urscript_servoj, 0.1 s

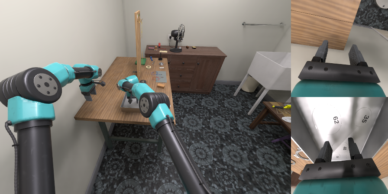R joints -20 75 44 -21 67 31, 814 16 33, 3 0 -100, 3 100 0, 47. L joints -3 45 73 -22 64 93, 741 300 166, 1 0 -100, -98 18 -1, 60. Camera 55 -8 692, 77 -7 -63, -10 -100 0
servoj([-0.3563, 1.3158, 0.7728, -0.3671, 1.1778, 0.5398]) # right
rq_move(127) # right
servoj([-0.0513, 0.7846, 1.2805, -0.3910, 1.1193, 1.6188]) # left
rq_move(92) # left

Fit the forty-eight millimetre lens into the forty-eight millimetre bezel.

servoj([-0.3565, 1.2820, 0.7492, -0.3593, 1.2308, 0.5186]) # right
rq_move(137) # right
